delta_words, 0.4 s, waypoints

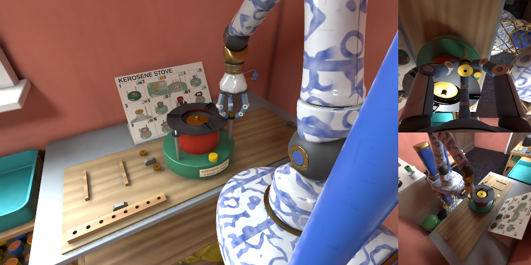R 102 379 646, 0 100 0, -3 0 -100, 27, tips 0 -22 146, 20 12 147, -18 10 146. Base. Camera 1366, -2 58 81, 100 3 0

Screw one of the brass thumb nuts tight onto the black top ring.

R right 0 cw 7 close 18t500507497i490494495m510495495 B500500500
